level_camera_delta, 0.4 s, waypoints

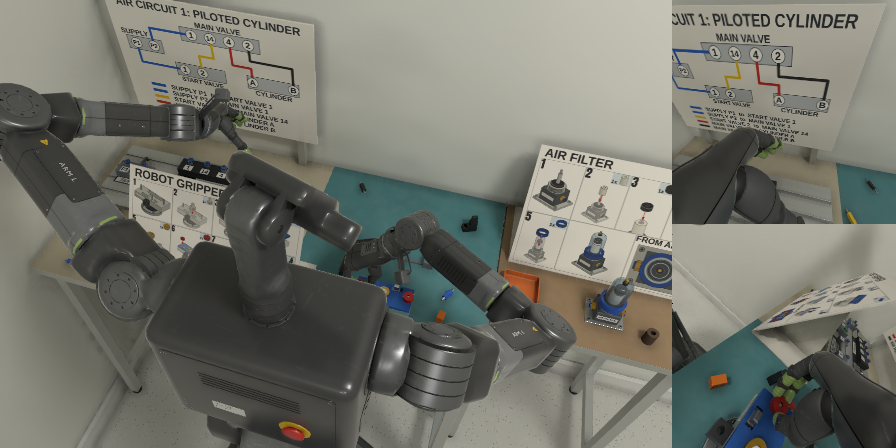R 57 1076 712, -1 100 0, -99 -1 15, 15, tips 10 31 124, 24 60 125, 6 62 125, -10 43 56, -22 42 51. L -211 888 995, 57 81 13, 22 0 -98, 96, tips 15 12 123, 21 -106 124, 4 -106 125, -13 -107 122, -28 -104 102. Base. Camera 1159, 0 77 64, 100 0 0

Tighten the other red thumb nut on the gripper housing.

R500500501500500500488t500499500i500500500m500500500r500500500l500500500 L500500501 B500500500
